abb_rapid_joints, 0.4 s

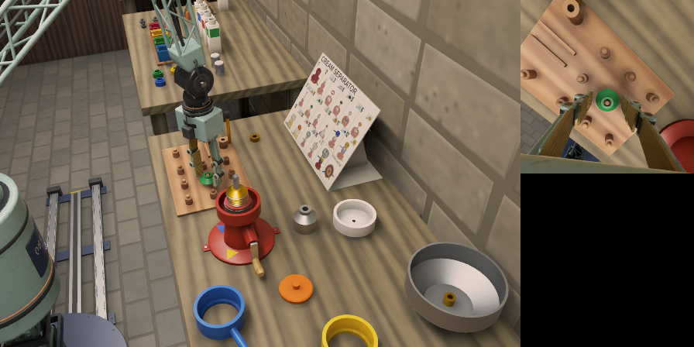R joints -20 49 123 0 8 -14, 622 215 35, 0 0 -100, 57 -82 0, 72. Torso joints 161. Camera 487 -977 974, 20 76 -62, 96 -28 -4
MoveAbsJ [-20.0,48.9,123.0,-0.4,8.1,-14.4], vmax, fine, tool0;
g_MoveTo 72.1;
Set_torso [161.3];

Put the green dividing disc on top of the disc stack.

MoveAbsJ [-20.0,49.0,123.0,-0.5,8.0,-14.3], vmax, fine, tool0;
g_MoveTo 52.0;
